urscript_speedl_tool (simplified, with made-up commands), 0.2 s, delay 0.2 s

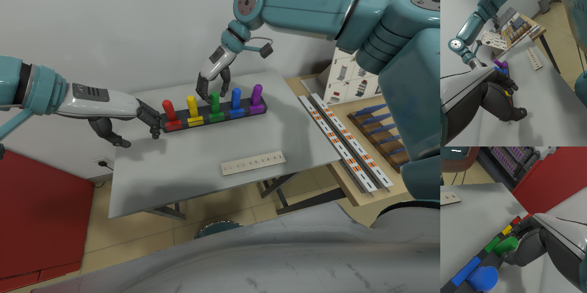R -15 329 377, 2 100 0, -91 1 -41, 34, tips 15 22 124, 24 71 125, 6 71 125. L -177 270 178, -1 100 0, -88 0 -48, 45, tips 15 -17 124, 23 -77 125, 6 -77 125. Base. Camera 423, 0 87 50, 100 0 0

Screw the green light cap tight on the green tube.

right: speedl(in_tool([-0.005, 0.003, 0.000, -0.05, -0.03, -2.15]), a=5)
right: rq_move(166)
right: set_thumb([0.000, 0.000, 0.000])
right: set_index([0.000, 0.000, 0.000])
right: set_middle([0.000, 0.000, 0.000])
left: speedl(in_tool([0.000, 0.000, 0.000, 0.00, 0.00, 0.00]), a=5)
left: rq_move(135)
left: set_thumb([0.000, 0.000, 0.000])
left: set_index([0.000, 0.000, 0.000])
left: set_middle([0.000, 0.000, 0.000])
set_base([0.000, 0.000, 0.00])
